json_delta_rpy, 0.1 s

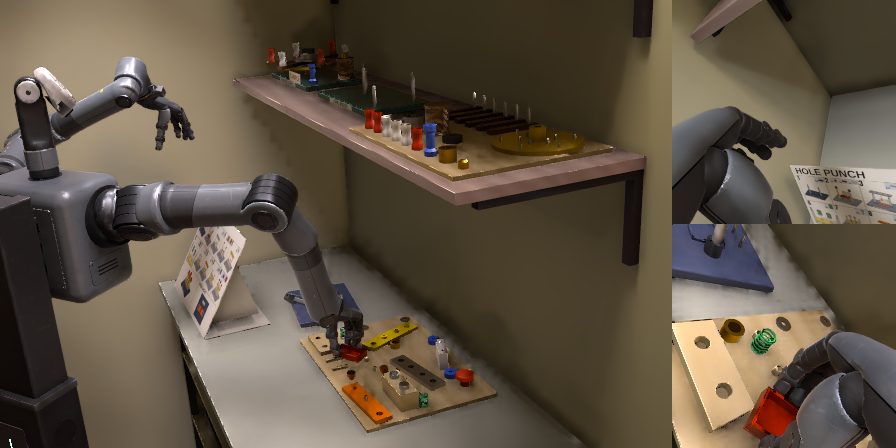R 453 -455 852, -1 1 -100, 99 -13 -1, 38, tips 16 21 124, 26 76 125, 6 76 125, -13 40 66. L 554 88 1316, 0 0 -100, -100 0 0, 96, tips 17 13 122, 29 -106 123, 6 -107 125, -18 -107 121. Base. Camera -1045 -1360 1779, 81 49 -33, 49 -87 -7

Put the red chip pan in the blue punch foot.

{"right": {"position": {"x": 0.1, "y": -0.2, "z": 1.2}, "grip": 0.22, "thumb": {"thumb_x": 0.0, "thumb_y": 2.6, "thumb_z": -0.2}, "index": {"index_x": 0.0, "index_y": -1.0, "index_z": 0.0}, "middle": {"middle_x": 0.0, "middle_y": -1.2, "middle_z": 0.0}, "ring": {"ring_x": 0.0, "ring_y": 0.0, "ring_z": -1.0}}}
